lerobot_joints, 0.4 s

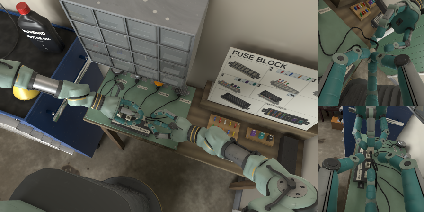R joints 82 45 -127 96 -149 -37 -24, 470 -82 953, 8 94 -34, 96 -17 -24, 29, tips 0 -22 146, 20 11 147, -20 12 147. L joints 83 34 -124 102 -141 -13 22, 470 -20 952, 11 -89 -44, -21 -45 87, 7, tips 0 7 143, 13 -3 145, -13 -4 145. Torso joints 452. Base. Camera 232 -192 1721, 37 14 -92, 34 -94 -1
{"right_j1.pos": 82.5, "right_j2.pos": 45.1, "right_j3.pos": -127.0, "right_j4.pos": 95.7, "right_j5.pos": -149.3, "right_j6.pos": -37.1, "right_j7.pos": -24.1, "right_grip.pos": 20, "right_thumb_x.pos": 0.0, "right_thumb_y.pos": -22.2, "right_thumb_z.pos": 146.4, "right_index_x.pos": 19.6, "right_index_y.pos": 10.9, "right_index_z.pos": 146.7, "right_middle_x.pos": -19.7, "right_middle_y.pos": 11.6, "right_middle_z.pos": 146.7, "left_j1.pos": 83.3, "left_j2.pos": 33.8, "left_j3.pos": -123.9, "left_j4.pos": 102.1, "left_j5.pos": -140.8, "left_j6.pos": -13.1, "left_j7.pos": 21.8, "left_grip.pos": 5, "left_thumb_x.pos": 0.0, "left_thumb_y.pos": 7.4, "left_thumb_z.pos": 143.3, "left_index_x.pos": 12.5, "left_index_y.pos": -3.2, "left_index_z.pos": 145.4, "left_middle_x.pos": -13.1, "left_middle_y.pos": -3.8, "left_middle_z.pos": 145.3, "t1.pos": 452.0, "forward.pos": 0.0, "left.pos": 0.0, "turn_left.pos": 0.0}

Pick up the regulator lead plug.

{"right_j1.pos": 76.4, "right_j2.pos": 40.6, "right_j3.pos": -122.6, "right_j4.pos": 89.3, "right_j5.pos": -146.3, "right_j6.pos": -43.8, "right_j7.pos": -24.7, "right_grip.pos": 17, "right_thumb_x.pos": 0.0, "right_thumb_y.pos": -18.2, "right_thumb_z.pos": 146.4, "right_index_x.pos": 15.6, "right_index_y.pos": 8.9, "right_index_z.pos": 146.7, "right_middle_x.pos": -15.8, "right_middle_y.pos": 9.7, "right_middle_z.pos": 146.7, "left_j1.pos": 83.3, "left_j2.pos": 33.8, "left_j3.pos": -123.9, "left_j4.pos": 102.1, "left_j5.pos": -140.8, "left_j6.pos": -13.1, "left_j7.pos": 21.7, "left_grip.pos": 0, "left_thumb_x.pos": 0.0, "left_thumb_y.pos": 4.3, "left_thumb_z.pos": 141.3, "left_index_x.pos": -3.4, "left_index_y.pos": 1.8, "left_index_z.pos": 137.4, "left_middle_x.pos": 2.9, "left_middle_y.pos": 1.2, "left_middle_z.pos": 137.3, "t1.pos": 452.0, "forward.pos": 0.0, "left.pos": 0.1, "turn_left.pos": 0.0}
